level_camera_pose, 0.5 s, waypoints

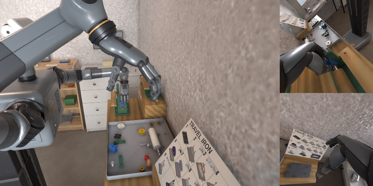R -18 186 404, 0 100 0, 98 0 -21, 96, tips 17 -13 122, 29 106 123, 6 107 125, -18 107 121. L -125 653 1189, -1 100 9, -14 -9 99, 21, tips 17 -28 123, 25 -66 124, 6 -66 124, -14 -61 121. Base. Camera 775, 0 44 90, 100 -1 0
R496546351500600500598500479096t500500500i500500500m500500500r500500500 L469663547499600509486491599021t500500500i500500500m500500500r500500500 B500500500

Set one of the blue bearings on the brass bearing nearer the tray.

L469663548499600509486491599029t500505500i500495501m500495501r500496500
